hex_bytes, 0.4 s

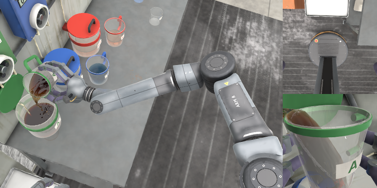R -291 914 521, -94 7 35, 12 -87 49, 93, tips 22 -57 176, 22 55 176, -22 52 176, -22 -55 176. L -173 713 9, 0 100 0, 31 0 95, 151, tips 22 88 176, 22 -88 176, -22 -88 176, -22 88 176. Camera 1173, 9 88 46, 99 -10 0

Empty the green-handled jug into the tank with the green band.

81D7FC8017D07FE6727A7800800800800800800800800800800800800800800800800800800000800800800800800800800800800800800800
